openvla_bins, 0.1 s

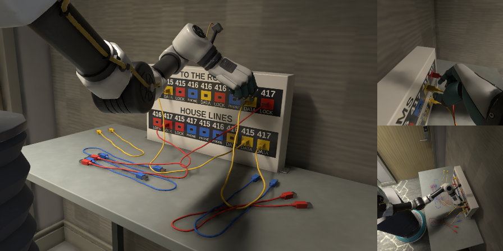R 161 -84 881, 34 67 66, 79 18 -59, 13, tips 15 27 125, 15 67 126, 6 43 73, -10 40 65, -21 39 59. Base. Camera 1219, 3 -97 -26

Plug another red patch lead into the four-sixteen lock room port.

128 128 128 128 128 128 41 128 128 128 128 128 128 128 128 128 128 128 128 128 128 128 128 128 128
